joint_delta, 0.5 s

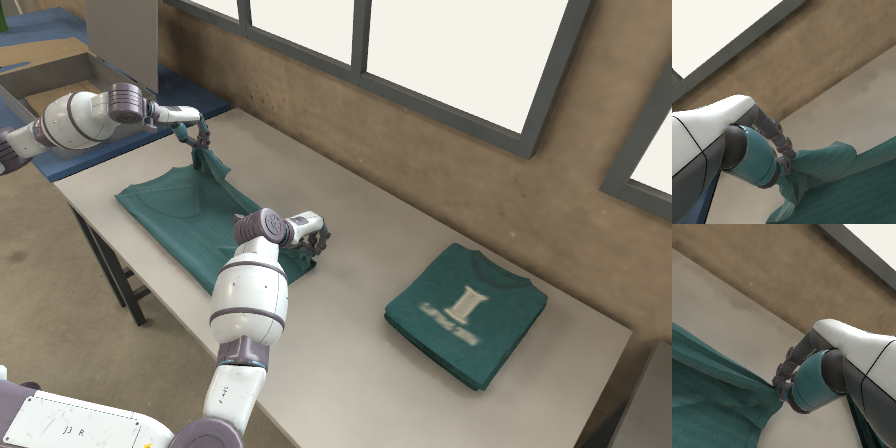R joints 101 59 -59 106 -138 66 -130, 867 -331 874, 24 -2 -97, 97 -6 24, 0, tips 21 55 151, 32 67 155, 6 64 153. L joints 109 43 -57 104 43 -79 48, 883 165 967, 24 -1 -97, -97 6 -24, 0, tips 23 -58 150, 34 -70 155, 5 -64 152. Torso joints 272. Base. Camera 294 -903 1709, 56 48 -68, 67 -74 3

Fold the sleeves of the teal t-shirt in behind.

R472522503541446476545500t505531484i496477489m501491495 L451552509609463498555500t503473485i495525488m501508496 T501 B500500500
